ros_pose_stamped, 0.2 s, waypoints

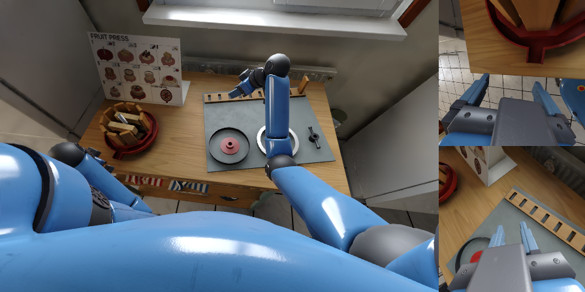R 641 7 165, 30 53 -79, 87 -49 0, 36. L 287 512 68, 23 33 -92, -21 -90 -38, 94. Base. Camera 95 8 686, 47 6 -88, 12 -99 0
right_pose: {position: {x: 0.6408, y: 0.0075, z: 0.1651}, orientation: {x: -0.817, y: -0.476, z: -0.279, w: 0.164}}
right_gripper: {position: 0.0356}
left_pose: {position: {x: 0.2870, y: 0.5115, z: 0.0680}, orientation: {x: -0.970, y: 0.128, z: -0.094, w: 0.183}}
left_gripper: {position: 0.0940}
base: {forward: 0.0000, left: 0.0000, turn_left: 0.000}

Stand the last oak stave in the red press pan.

right_pose: {position: {x: 0.6672, y: -0.0388, z: 0.1599}, orientation: {x: -0.849, y: -0.424, z: -0.282, w: 0.140}}
left_pose: {position: {x: 0.2869, y: 0.5115, z: 0.0681}, orientation: {x: -0.970, y: 0.128, z: -0.094, w: 0.183}}
base: {forward: 0.0000, left: -0.0002, turn_left: 0.000}
